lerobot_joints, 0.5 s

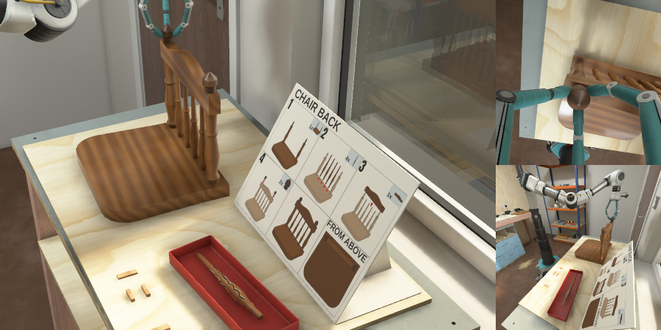R joints 57 38 -16 63 38 -116 151, 619 -553 299, 0 0 -100, -92 -39 0, 26, tips 0 -19 198, 17 10 199, -17 10 199. Torso joints 493. Base. Camera -964 -1198 1018, 81 23 -54, 27 -96 0
{"j1.pos": 56.8, "j2.pos": 37.9, "j3.pos": -15.5, "j4.pos": 63.4, "j5.pos": 37.6, "j6.pos": -116.2, "j7.pos": 151.3, "grip.pos": 15, "thumb_x.pos": 0.0, "thumb_y.pos": -18.6, "thumb_z.pos": 198.5, "index_x.pos": 16.9, "index_y.pos": 9.9, "index_z.pos": 198.6, "middle_x.pos": -16.7, "middle_y.pos": 9.7, "middle_z.pos": 198.6, "t1.pos": 492.7, "forward.pos": 0.0, "left.pos": 0.0, "turn_left.pos": 0.0}

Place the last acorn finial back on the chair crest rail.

{"j1.pos": 57.3, "j2.pos": 42.2, "j3.pos": -22.5, "j4.pos": 65.0, "j5.pos": 46.1, "j6.pos": -113.7, "j7.pos": 109.6, "grip.pos": 19, "thumb_x.pos": 0.0, "thumb_y.pos": -21.4, "thumb_z.pos": 198.6, "index_x.pos": 19.6, "index_y.pos": 11.8, "index_z.pos": 198.7, "middle_x.pos": -20.6, "middle_y.pos": 11.3, "middle_z.pos": 198.9, "t1.pos": 492.7, "forward.pos": 0.0, "left.pos": 0.1, "turn_left.pos": 0.0}
